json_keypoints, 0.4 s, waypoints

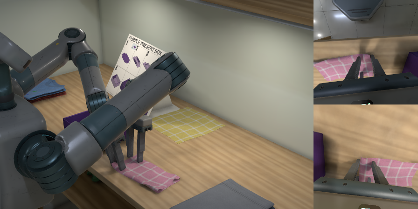R 524 64 814, -12 -4 -99, 8 -100 3, 46. L 444 56 815, 21 -1 -98, -8 100 -3, 39. Base. Camera -379 -1306 1754, 54 73 -41, 80 -61 -3
{"right": {"points": [539.0, 68.7, 933.4, 521.5, 96.3, 813.3, 527.0, 30.8, 815.4]}, "left": {"points": [418.4, 57.9, 932.2, 441.5, 85.6, 814.1, 446.5, 27.1, 815.9]}, "base": [0.0, 0.0, 0.000]}

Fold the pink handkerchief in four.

{"right": {"points": [539.8, 56.9, 932.6, 523.6, 76.5, 812.7, 527.5, 27.0, 814.4]}, "left": {"points": [419.4, 46.7, 930.4, 443.4, 65.8, 812.3, 447.1, 22.2, 814.1]}, "base": [0.4, 0.0, 0.000]}
